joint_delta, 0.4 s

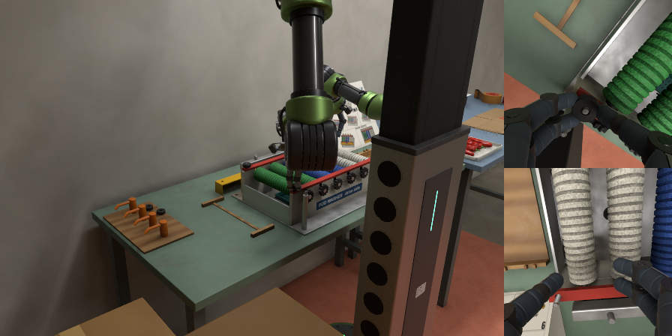R joints 2 -9 112 -41 -98 -99, 402 -301 165, 0 0 -100, 0 100 0, 53, tips 0 -35 145, 12 35 147, -12 35 147. L joints -40 -38 126 15 -50 157, 223 73 136, -1 0 -100, 55 -84 0, 16, tips 0 16 142, 12 -19 146, -12 -15 144. Torso joints 772. Base. Camera -656 990 719, 71 -59 -39, -65 -76 0

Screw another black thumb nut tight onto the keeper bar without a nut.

R499501499500499500501t500500500 L611537483707301081485t500478489i500523491m500517493 B500500500
